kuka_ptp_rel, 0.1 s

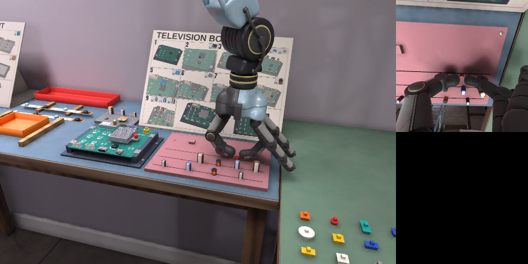R joints 27 50 -15 97 20 35 43, 611 -425 13, 0 -1 -100, -10 -100 1, 8, tips 0 -17 158, 30 125 157, 0 15 160, -30 122 159. Torso joints 527. Camera -27 -426 379, 89 14 -43, 16 -99 2

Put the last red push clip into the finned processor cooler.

GRIP(7.5)
